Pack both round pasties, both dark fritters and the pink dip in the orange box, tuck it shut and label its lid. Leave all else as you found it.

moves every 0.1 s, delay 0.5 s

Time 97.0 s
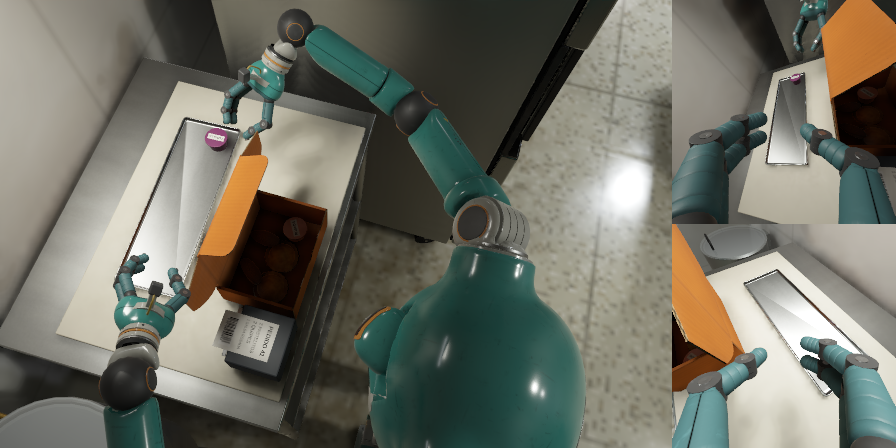C567 R452753411447567448430500571036t500473645i512526646m488526646e545743413 L425727320490551585590542485036t500527646i512474646m488473646e453714202

L503530494496488486500
L503525495496490488500
L502520497497493491500
L501510499498496495500
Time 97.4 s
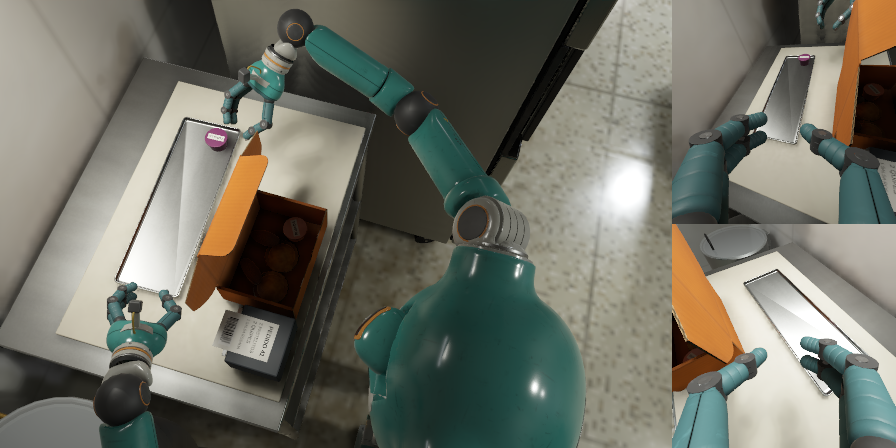C567 R452753411447567448430500571036t500473645i512526646m488526646e546743413 L420738313486559580598521501036t500527646i512474646m488473646e454716198

hold
L500500500500500500500
hold
R498500496 L500500502
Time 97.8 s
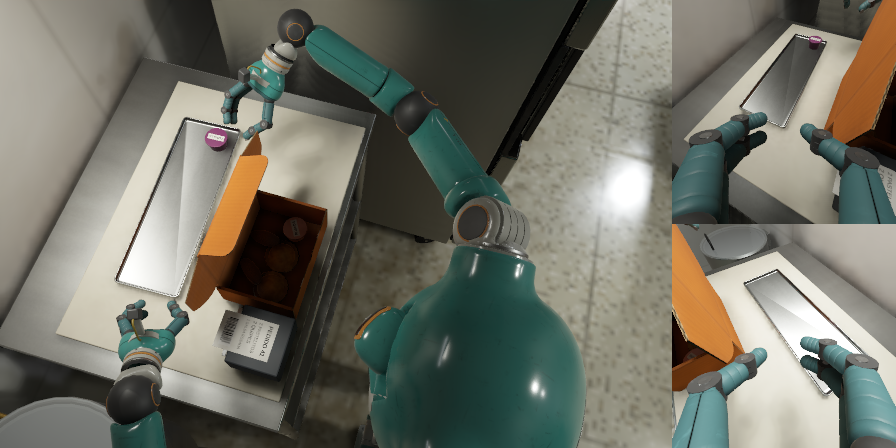C567 R452753411447567448430500571036t500473645i512526646m488526646e545743413 L420750310486566574599503516036t500527646i512474646m488473646e454716197

R493501487 L499499508
R493500481 L501498510
R503498486500501500500 L508496504
R515495491 L516493497500499500500
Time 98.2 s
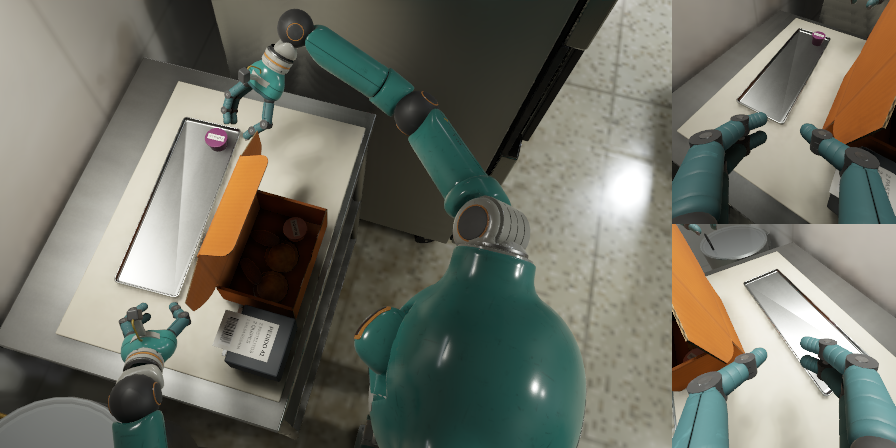C567 R452753411447567448430500571036t500473645i512526646m488526646e545743413 L421752310486567573598500519036t500527646i512474646m488473646e454717198

R522493492500501500500 L523492494
R523494492500502500500 L523495493500498500500
R518496494500505500500 L518498495500495500500t500501500
R514498494499507500500 L516499498500493500500
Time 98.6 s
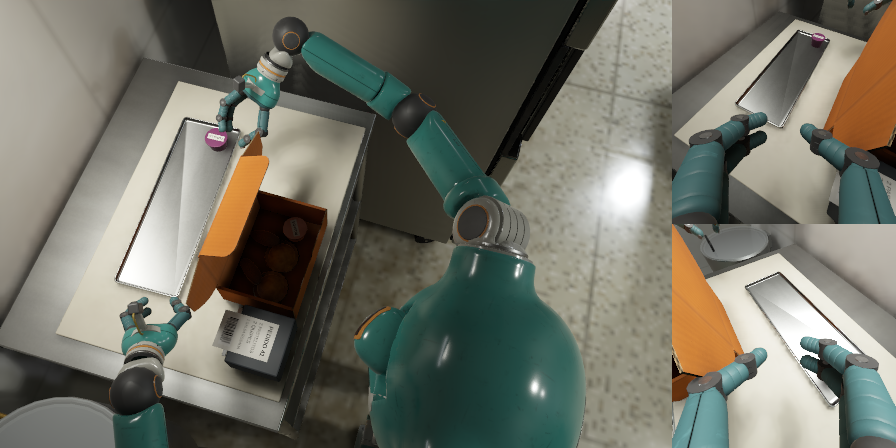C567 R450753406447567448430500571036t500473645i512526646m488526646e545745412 L421752313486567573598500519036t500527646i512474646m488473646e453717200

R513499492499508500500 L516498499500492500500e502491497
R515499489500508500500t500500501 L519498500500492500500e501491500
R519498484500508500500 L524498502500492500500
R521498478500507500500 L529497505500493499500
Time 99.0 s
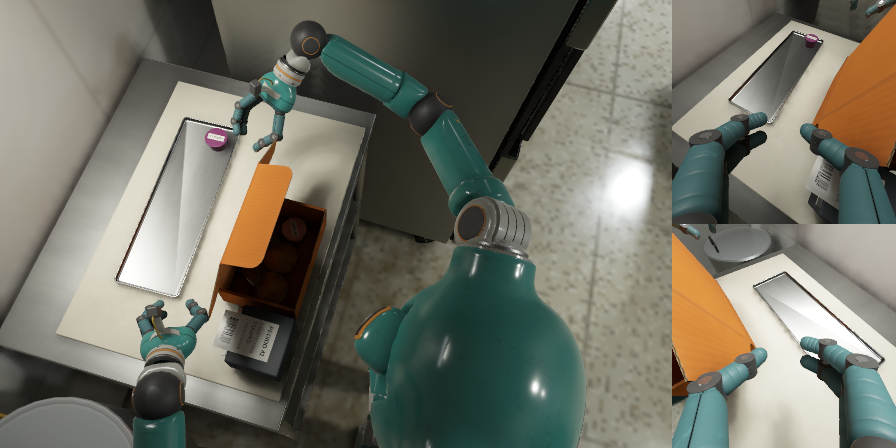C567 R459750403445567450432499574036t500473645i512526646m488526646e553746414 L430749311484567572598500522036t500527646i512474646m488473646e455714196

R520498475500506500500 L530497508500495499500
R516498476t500499500i500501501m500501501 L527499510500497500500t500501499i500499500
R510499479501500500500 L520500511500500501500
R504500483501495502500t500496499i500503500m500503500 L513500512500505503500t500504500i500497500m500497500
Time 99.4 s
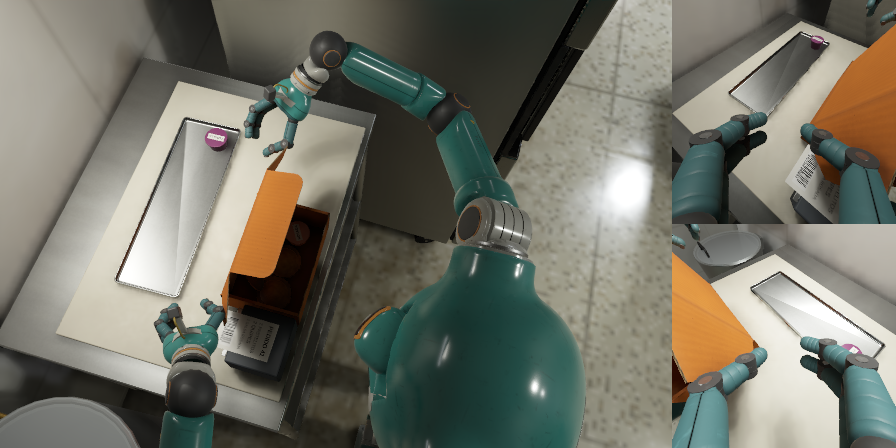C567 R465750399439567457441500581035t500473646i512526646m488526646e563748415 L437748310475567570594501533036t500527646i512474646m488473646e456711194

R498500488502488504500t500495500 L506500512500511505500t500505500
R495500492503484505500t500493500i500504500m500504500 L501499511501516506500t500509501i500496500m500496500
R494500493503483506500t500492500 L498499509501518506500t500509501m500497500e501497497
R493500494503482506500t500491500i500505500m500505500 L498499508501517506500t500511501i500495500m500496500e501496498
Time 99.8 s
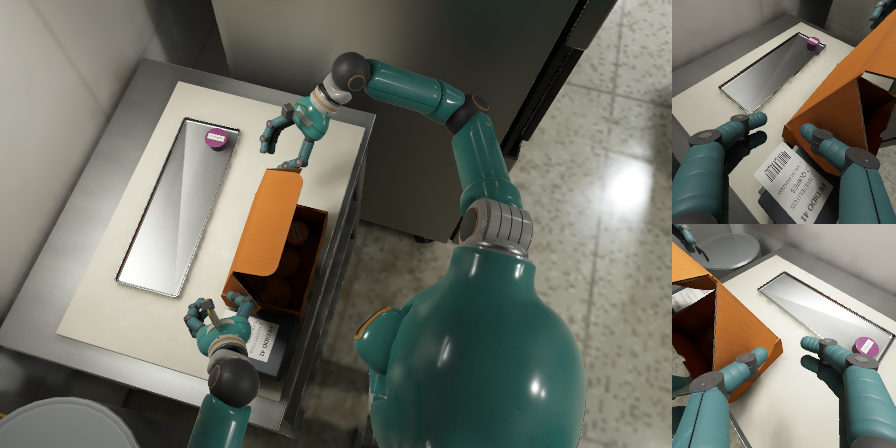C567 R473749389437567461447499585036t500473646i512526647m488526647e573749415 L449748314471567569592500539037t500527645i512474646m488473646e454710199

R493499495503482506500t500492500 L498499508501517507500t500510501
R494498496503483506500t500492500i500505500m500505500 L497499508501517507500t500511500i500495500m500495500
R494499496503483505500t500494500 L497499508501517506500t500509500
R494498495503483506500t500494500i500504500m500504500 L498499507500517507500t500508500i500497500m500496500
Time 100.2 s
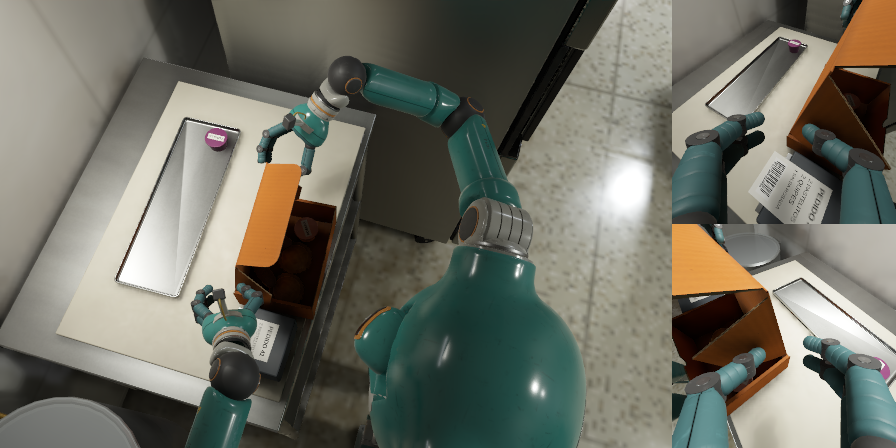C567 R472749384440565452433492574042t500470645i512529647m488529647e571751415 L452747319479564574597507521042t500530645i512470646m488470647e453711202

R495498495503484506500t500497500 L498499507500517507500i500498500
R496498496503484505500t500497500i500503500m500503500 L499498507501517506500i500497500m500497500
R496498495503484505500t500499500 L500498507501516506500
R497498495503487505500t500501500 L500498505501513506500t500501501
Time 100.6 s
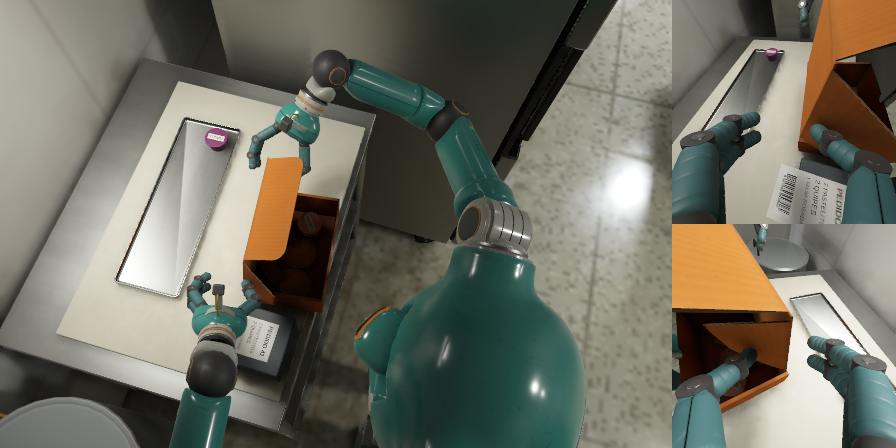C567 R470748381449562440417483553056t500460645i512534647m488534647e563753414 L451747322493562578598517496056t500539645i512466646m488466647e453710201

R499499498502493503500 L500499503501507503500t500499501
R500500500t500502500 L501500501500502501500t500498501
Rt500503501 Lt500497500
Rt500504501 Lt500497500
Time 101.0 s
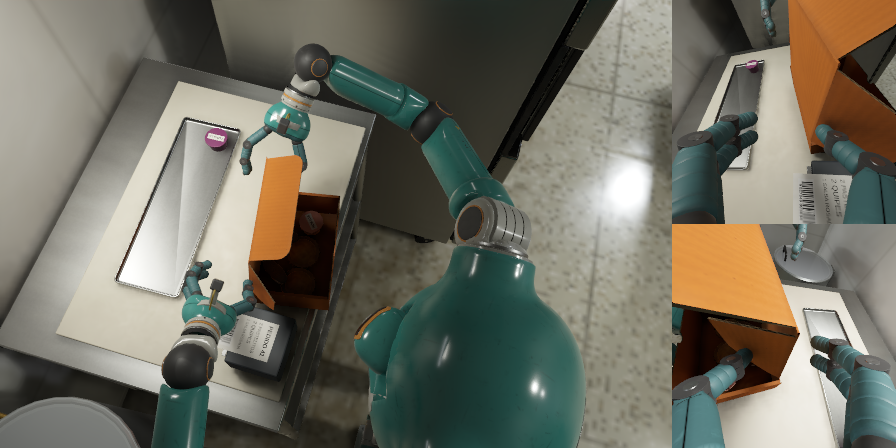C567 R468747379461561431408473529064t500456645i512537647m488537647e555752412 L451746325507561579592526471065t500544645i512463646m488463646e452713204

Lt500497500
Rt500503500
Rt500503500 Lt500498500
R499501501
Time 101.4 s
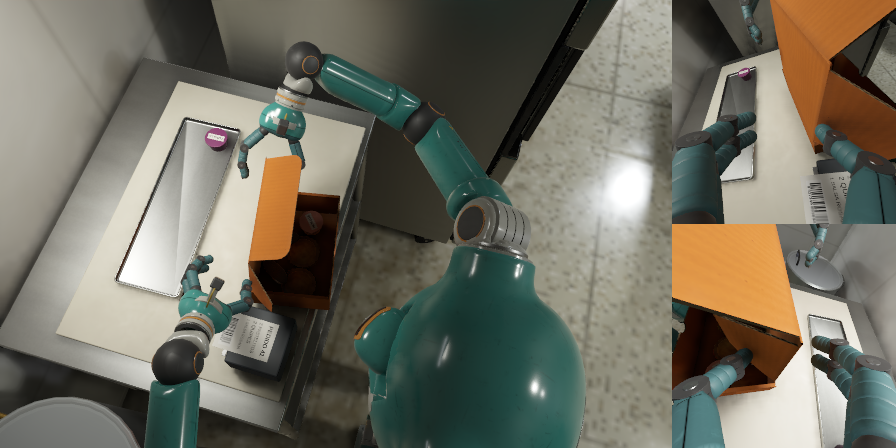C567 R468747378465561429407469519064t500457645i512538647m488538647e550751412 L451745326512561578588530463064t500543646i512462646m488462646e452715206

hold
Rt500502499
Rt500501499
hold
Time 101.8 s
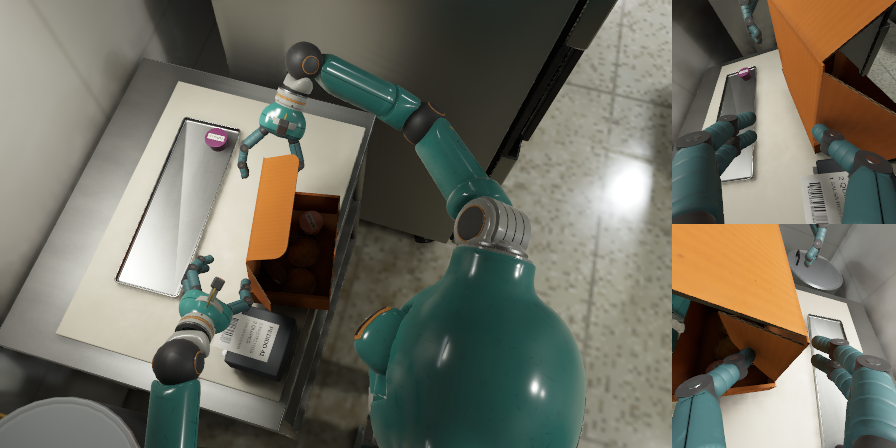C567 R468747378465561429407469519061t500460646i512538647m488538647e550751412 L451746326512562578588530463061t500540646i512462646m488462646e452715206

hold
L496500490t500501499
L493501478
L493502462t500501500e512500465
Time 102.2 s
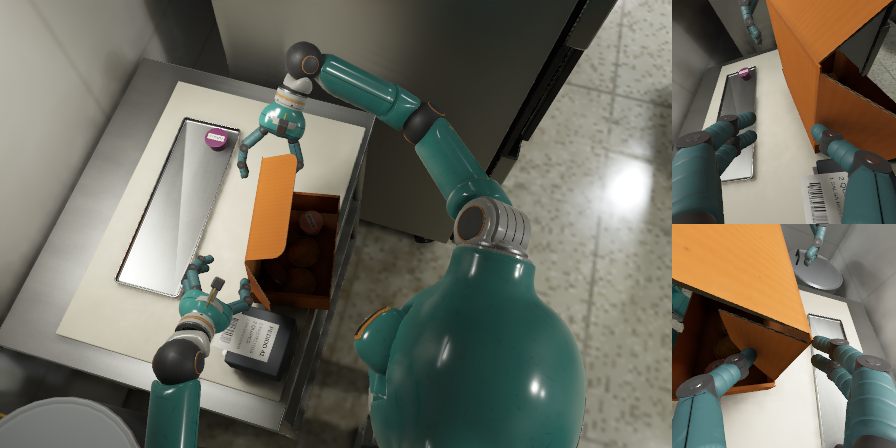C567 R467747378465561429407469519060t500461646i512538647m488538647e550751412 L451746326512562578588530463060t500539646i512462646m488462646e452715206

L498501452t500500501e518498457
Rt500499501 L512505453500503498500t500496500i500503500m500503500e521500457
L528510461500506495500t500497500i500502500m500502500
L539514471499507493500t500497500i500503500m500503500
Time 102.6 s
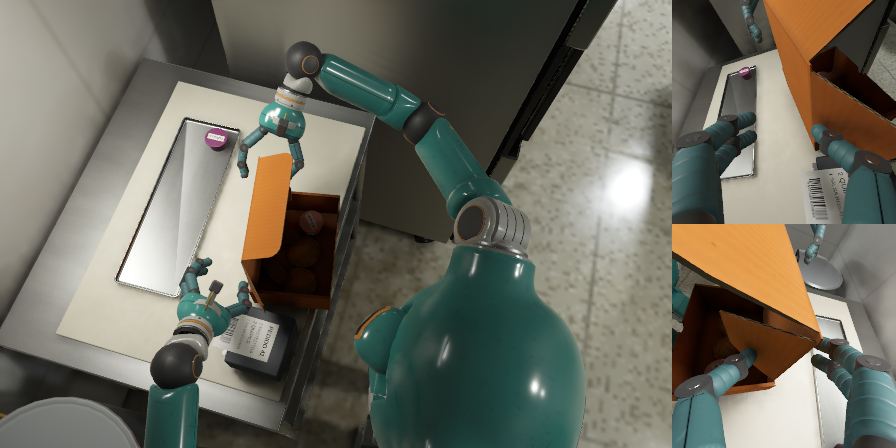C567 R467747378465561429407469520059t500461645i512538647m488538647e550751412 L450745323512561578588530463060t500539645i512462646m488462646e452715205

L545516479498509493500t500499500i500501500m500501500
L548517484498509493500t500501500
L549518488499509493500t500501500
L548517500499507496500e498504502
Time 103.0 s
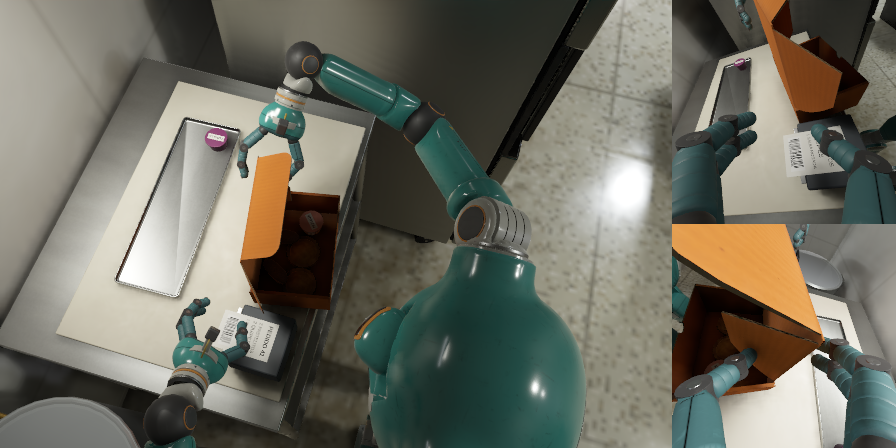C567 R467747378465561429407469519060t500461645i512538647m488538647e550751412 L453747304515561578587529460058t500538645i512463646m488463646e459715188

L546516514499505501500
R500500500 L537513531499502506500
L528510543499499509500
L521506550499497511500
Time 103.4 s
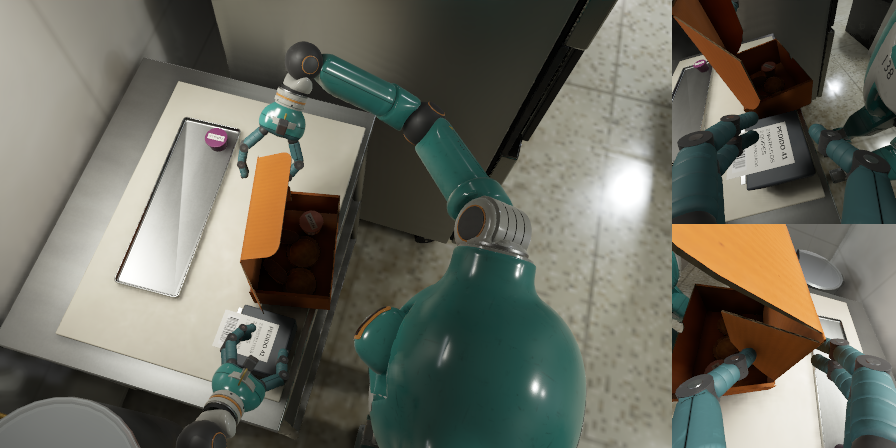C567 R467747378465561429407469520060t500460646i512538647m488538647e550751411 L473754294531561573584519449056t500537645i512464646m488464647e465718178

R500500501t500500499 L516505551500495512500
L510509549501495512500
R500500502 L505514543501495509500
R500500503500501500500 L499519531500497505500
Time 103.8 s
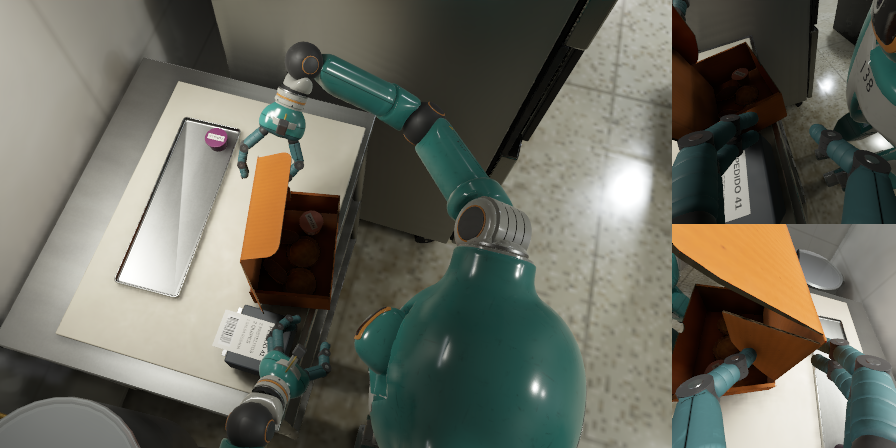C567 R467747378465562429407469519060t500461646i512538647m488538647e550751412 L491761303532563571581521445056t500537645i512464646m488464647e460720185

R500500503 L493520519
R500500503 L487513508
R500500504 L484505502
R500500505t500500501 L483501499
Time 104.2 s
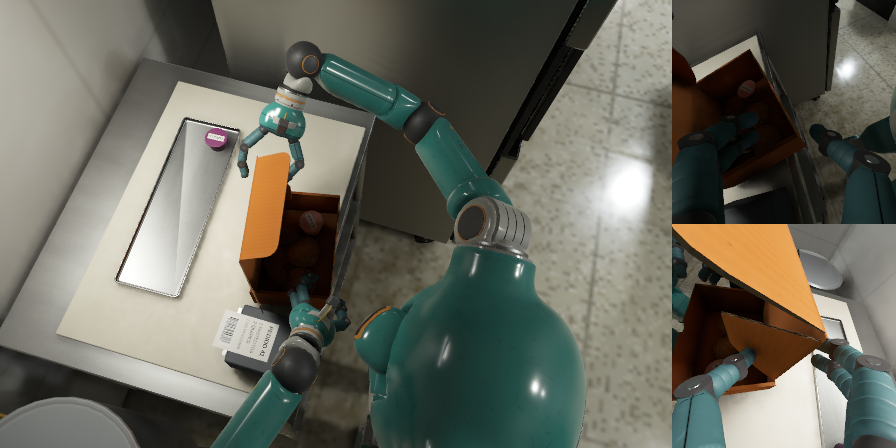C567 R467747379465561429407469519060t500460645i512538647m488538647e550751412 L497765325517567572579535449056t500537645i512464646m488464647e450723215

R500501505 L482500499t500499500
R500500505 L481500499
R500500505 L481500499
R500500505 L482500499
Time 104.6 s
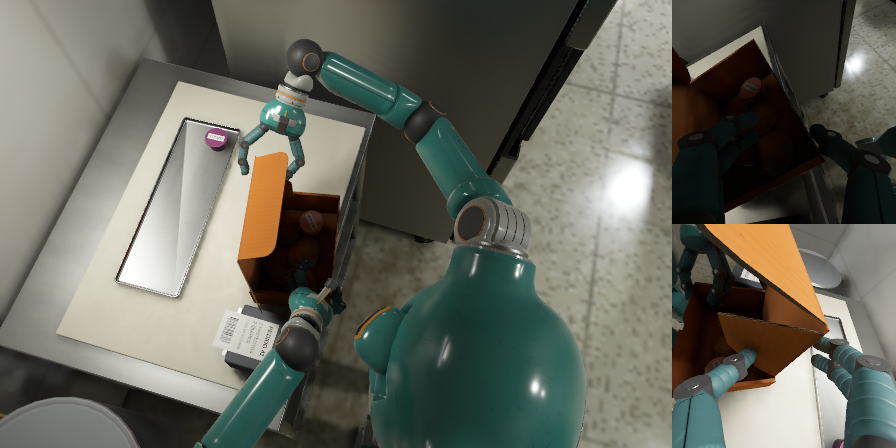C567 R468747380465562430407470520061t500460645i512538647m488538647e551751412 L494771332514567573579537451057t500538645i512464646m488464647e450730225

R501500505500501500500 L484500499t500498500e500493494
R501500504 L490500499e500494496
Le500498499
hold
